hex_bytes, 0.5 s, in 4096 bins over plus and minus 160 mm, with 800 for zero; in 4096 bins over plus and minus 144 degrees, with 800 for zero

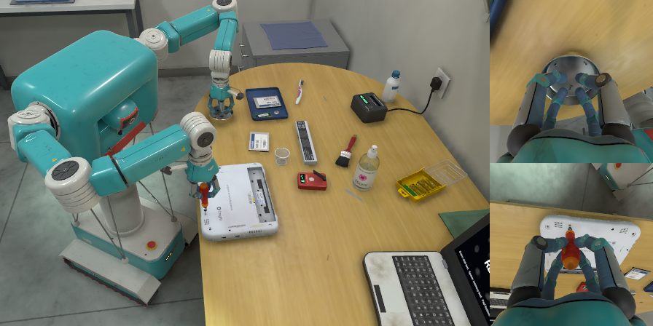R -87 795 711, 2 100 2, 50 -3 87, 17, tips 0 -16 121, 14 0 122, 0 14 122, -16 0 122. L -64 899 1207, 0 100 0, 16 0 -99, 22, tips 0 17 123, 18 0 123, 0 -18 123, -18 0 123. Base. Camera 1674, 2 69 72, 100 -3 0

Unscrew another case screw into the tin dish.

7E080F7FA7FF7EEB76FC2800800800800800800800800800800800800800800800800800800D3A800800800800800800800800800800800800800800800
